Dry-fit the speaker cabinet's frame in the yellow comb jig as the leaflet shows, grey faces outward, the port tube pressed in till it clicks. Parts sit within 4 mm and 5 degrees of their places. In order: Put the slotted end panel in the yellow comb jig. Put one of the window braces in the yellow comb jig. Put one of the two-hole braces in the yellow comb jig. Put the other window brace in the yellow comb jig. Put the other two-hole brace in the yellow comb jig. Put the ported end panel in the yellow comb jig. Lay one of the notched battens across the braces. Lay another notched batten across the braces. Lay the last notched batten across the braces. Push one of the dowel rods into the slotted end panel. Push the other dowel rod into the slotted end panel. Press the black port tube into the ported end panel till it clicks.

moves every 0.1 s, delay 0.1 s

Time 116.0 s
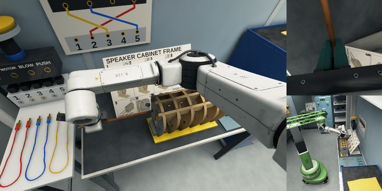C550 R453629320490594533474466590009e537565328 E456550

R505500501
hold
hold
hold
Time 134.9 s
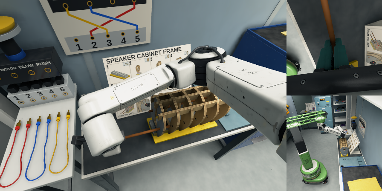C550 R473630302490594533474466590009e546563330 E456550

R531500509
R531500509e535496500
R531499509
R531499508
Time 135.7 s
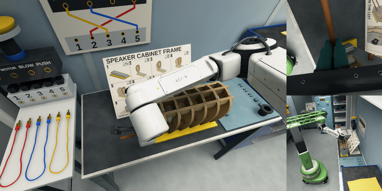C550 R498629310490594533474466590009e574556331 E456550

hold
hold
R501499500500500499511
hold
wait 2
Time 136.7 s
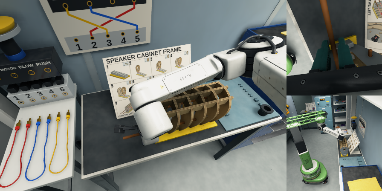C550 R500629310491594533473466590020e576555330 E456550

hold
hold
R499495498
R496490495
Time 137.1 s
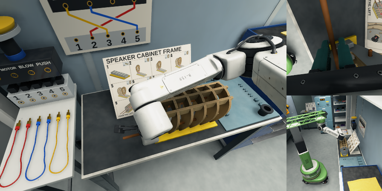C550 R500629310491594533473466590020e576555330 E456550

R489485491500501498500
R482484489501502494500
R473491489501503489500
R467499489501504485480e425502503
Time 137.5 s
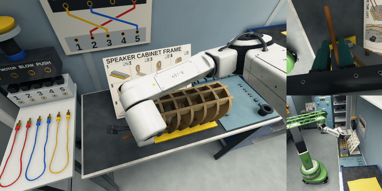C550 R496624307495594533473467590020e567555332 E456550

R464504489501505484500e417490499
R464504490501505484500e418479494
R465503491501505484500e423478487
R468504492501504486500e435482483
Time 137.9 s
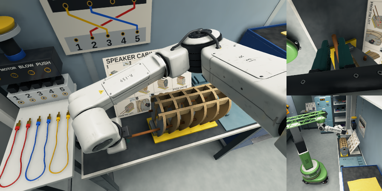C550 R481624302519592534472471592016e533551332 E456550

R483510497501503491500e463494487
R498516504501501496500e489504494
R506517506500500499500
R506512505
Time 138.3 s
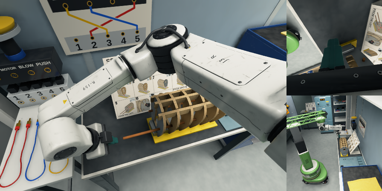C550 R473629301534587535473474593000e515548326 E456550

R504506503500500500500
R502502501
hold
hold
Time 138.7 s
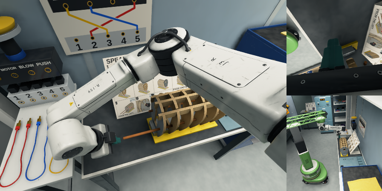C550 R474632303534587535472474593000e517550327 E456550

hold
hold
R505499501
R510499503
R517500505
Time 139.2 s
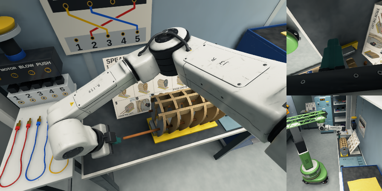C550 R475632303534587535472474593000e517549327 E456550

R522500506
R528499508
R532499509
R535500510
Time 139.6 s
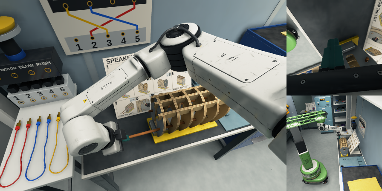C550 R484632305534587535472474592000e525548330 E456550

R535500510
R534499509
R532499509e532495506
R526500507
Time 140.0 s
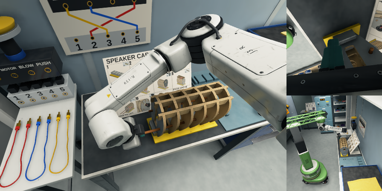C550 R499632310534587535472474592000e539545334 E456550

R518500505
R512500503
R508499502
R504499501
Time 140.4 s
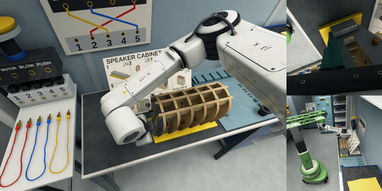C550 R508632312534587535472474593000e547543336 E456550

hold
hold
hold
R495500496
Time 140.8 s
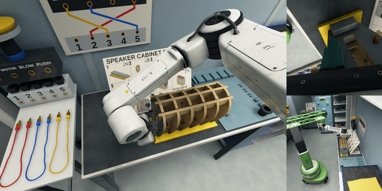C550 R509632313534587535472474593000e548543336 E456550

R491500490
R497500475
R507499462
R519500457499500500500
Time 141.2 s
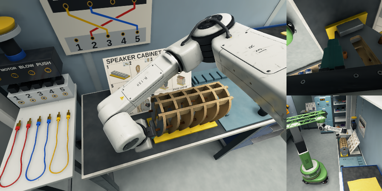C550 R508632305534587535472474593000e544545335 E456550

R529500463499499500500e503515497
R541500481498497499500e522505501
R549500500497496498500
R553500509497496498500
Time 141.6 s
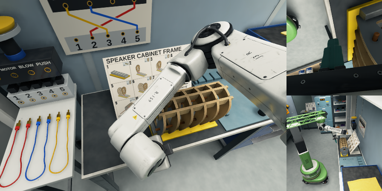C550 R522632294534588534469476592000e546550334 E456550

R553500510497496499500
R554500511497497499500
R554500511497496498500
R553500511497496498500e552470492
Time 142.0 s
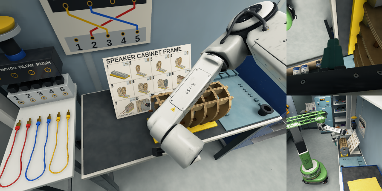C550 R545632299533589532464481591000e567539336 E456550

R553500512497496499500e566476480
R553500512498496499500e579482470
R553500511498496499540e580484459
R553500511497496498540e575481451
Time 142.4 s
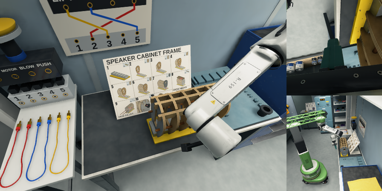C550 R568633304533589530458485589000e595529328 E456550

R554499512498496498540e568477445
R554500513498496499540e558477441
R553500514498497499540e548479441
R553500515498497499540e540482441
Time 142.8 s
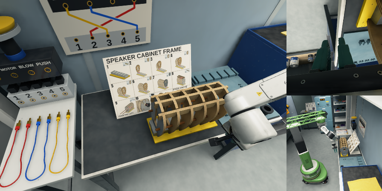C550 R591633309534590529453490587024e624520305 E456550

R553500515498497499540e533488442
R553499514498497499535e526493445
R552500514498496499500e521496449
R553500515499496499500e516500454
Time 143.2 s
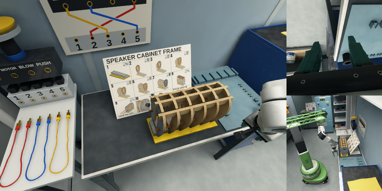C550 R613633315534590527449494586060e639515281 E456550

R553500515499497499500e513505458
R551500518498497499500e510510466
R549501522498496499500e507513476
R541502531498496499500e503518494
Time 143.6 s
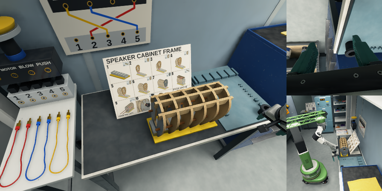C550 R636633323534591526445497583072e644516264 E456550

R532502539499497499500e500519508
R522502545499498499500e496515523
R515502543499498499500e494513528
R508502533e494508524
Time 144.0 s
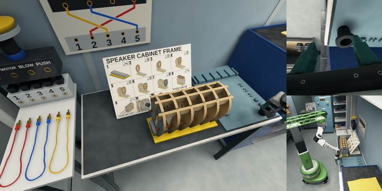C550 R648634340534591525442499581072e645523266 E456550

R505501520500499499500e496506515
R502500509
hold
R500500500500500500500
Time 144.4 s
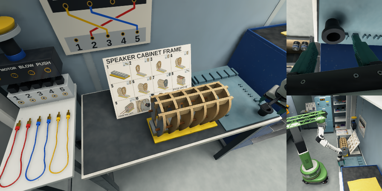C550 R650635348534591525441500580072e643526273 E456550

hold
hold
R501503500
R503507501
R505511503
